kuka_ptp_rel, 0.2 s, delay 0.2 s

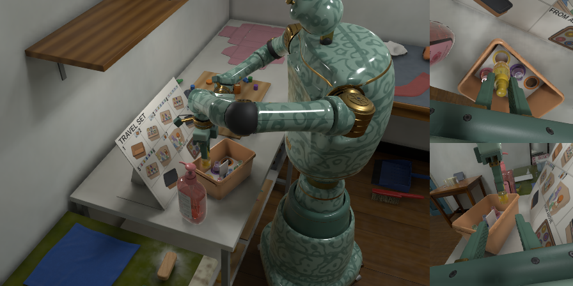R joints 3 59 -23 115 148 -45 100, 386 -170 930, 29 94 -16, 95 -30 -2, 45. L joints 109 11 -115 95 -102 79 -145, 451 21 930, -2 1 -100, -37 -93 0, 22. Torso joints 321. Base. Camera 559 1159 1898, -10 -77 -63, -99 14 -2

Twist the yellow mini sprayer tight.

R: PTP_REL {A1 -11.53, A2 -0.50, A3 13.80, A4 -0.93, A5 0.49, A6 -7.40, A7 2.83}
R: GRIP(42.1)
L: PTP_REL {A1 -1.31, A2 -0.40, A3 -0.57, A4 -0.67, A5 -0.80, A6 -0.96, A7 0.55}
L: GRIP(12.8)
